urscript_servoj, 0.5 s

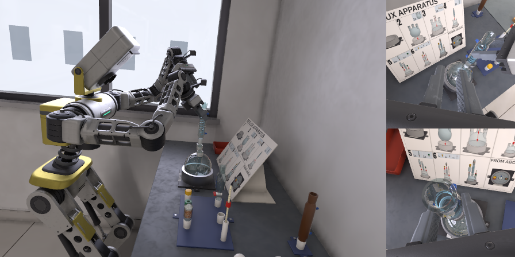R joints 87 1 -54 88 -128 99 42, 513 81 313, 57 30 -76, 47 -88 0, 31. L joints 93 54 -37 102 -86 97 12, 459 228 428, 58 -46 -67, -62 -79 0, 18. Torso joints 334. Base. Camera 499 -1000 579, -2 96 -29, 99 5 9
servoj([1.5218, 0.0227, -0.9372, 1.5281, -2.2347, 1.7225, 0.7367]) # right
rq_move(183) # right
servoj([1.6263, 0.9403, -0.6442, 1.7734, -1.4964, 1.6944, 0.2129]) # left
rq_move(213) # left
set_torso([0.334])
set_base([0.000, 0.000, 0.0000])

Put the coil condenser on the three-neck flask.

servoj([1.5112, 0.0268, -0.9439, 1.5374, -2.2403, 1.7162, 0.7409]) # right
rq_move(255) # right
